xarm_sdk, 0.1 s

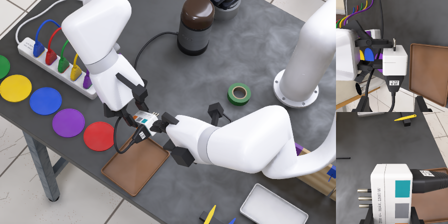R 480 127 121, -5 65 -76, 100 3 -5, 34. L 499 244 197, 7 -71 -70, -8 69 -72, 50. Camera 933 574 1313, -38 -29 -88, -70 71 7
right.set_servo_cartesian([480.0, 126.7, 120.6, -176.6, -40.9, 89.5])
right.set_gripper_position(327)
left.set_servo_cartesian([498.9, 244.1, 197.1, -134.1, -0.6, -173.7])
left.set_gripper_position(475)

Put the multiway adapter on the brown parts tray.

right.set_servo_cartesian([487.8, 137.8, 108.6, -173.5, -32.0, 75.1])
right.set_gripper_position(143)
left.set_servo_cartesian([495.5, 285.2, 221.1, -134.1, -0.8, -174.0])
